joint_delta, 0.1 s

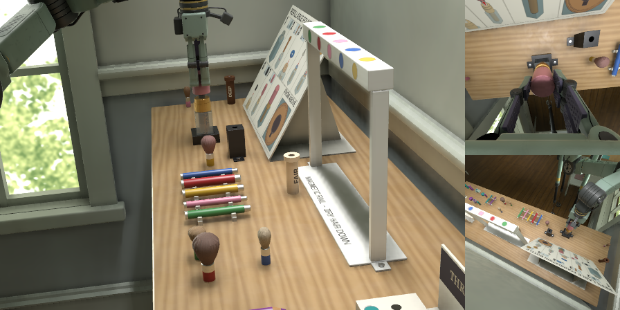R joints -74 107 77 95 71 101 -21, 688 202 158, 0 0 -100, -5 -100 0, 38. Torso joints 553. Camera 705 -1260 517, 3 93 -36, 100 -6 -7

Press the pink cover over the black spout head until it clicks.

R498494505507505493498492
